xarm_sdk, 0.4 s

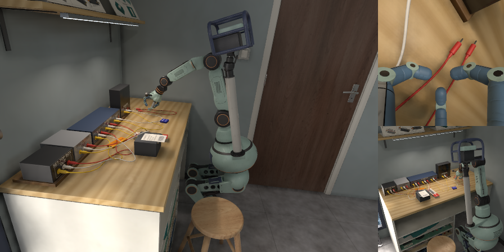R 530 -101 36, 51 -11 -85, 23 -94 26, 32, tips 0 -24 133, 21 12 133, -21 12 132. Base. Camera 155 1435 569, 4 -92 -39, -99 -7 7
arm.set_servo_cartesian([529.7, -101.3, 36.2, 163.2, -26.7, 21.6])
arm.set_gripper_position(191)
arm.move_thumb(0.0, -23.9, 132.7)
arm.move_index(20.7, 11.9, 132.9)
arm.move_middle(-20.8, 11.9, 132.4)
base.move(0.0, 0.0, 0.0)

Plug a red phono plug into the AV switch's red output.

arm.set_servo_cartesian([574.3, -102.3, 37.5, 161.7, -28.7, 23.1])
arm.move_thumb(0.0, -24.7, 132.8)
arm.move_index(20.1, 11.5, 132.9)
arm.move_middle(-20.9, 11.3, 132.4)
